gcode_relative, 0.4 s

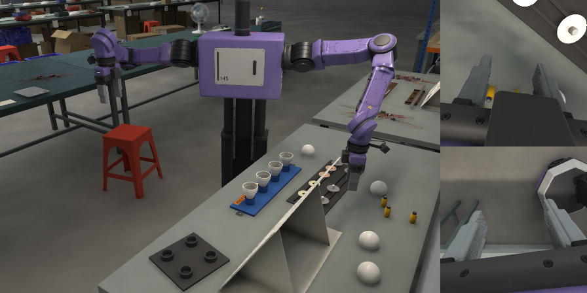R 310 -469 328, 0 0 -100, -97 24 0, 75. L 417 435 103, 0 -1 -100, -100 3 0, 56. Base. Camera 1578 197 770, -89 -17 -43, -18 98 -1

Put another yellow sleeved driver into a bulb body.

T2 G91 G1 X24.3 Y85.1 Z-9.3
